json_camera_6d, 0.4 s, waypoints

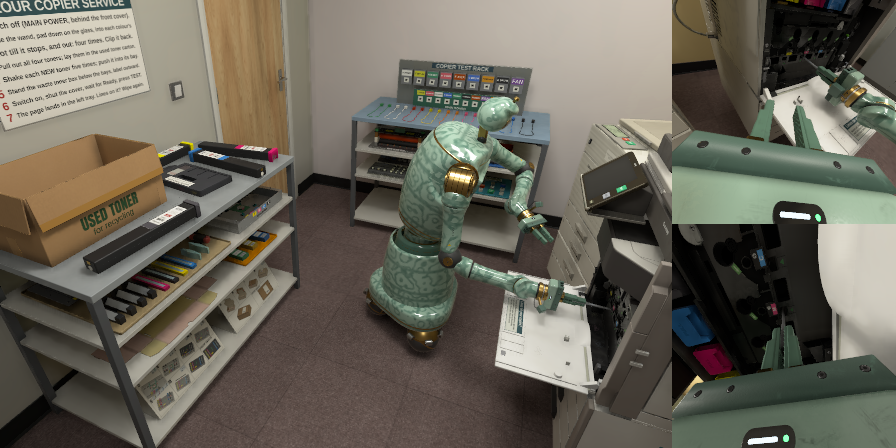R 909 289 1544, 91 22 -34, -2 86 51, 4. L 897 69 1771, 42 73 -55, -90 22 -39, 28. Base. Camera 1629, 0 -86 -50
{"right": {"position": [0.909, 0.289, 1.544], "rotation": [-0.404, 0.460, -0.791, -0.020, 0.860, 0.510], "gripper": 0.004}, "left": {"position": [0.897, 0.069, 1.771], "rotation": [0.158, -0.650, -0.743, -0.895, 0.224, -0.386], "gripper": 0.028}, "base": [0.000, 0.000, 0.000]}

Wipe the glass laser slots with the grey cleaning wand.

{"right": {"position": [0.870, 0.282, 1.560], "rotation": [-0.403, 0.460, -0.791, -0.050, 0.852, 0.521], "gripper": 0.000}, "left": {"position": [0.897, 0.069, 1.771], "rotation": [0.158, -0.650, -0.743, -0.895, 0.224, -0.386], "gripper": 0.028}, "base": [0.000, 0.000, 0.000]}
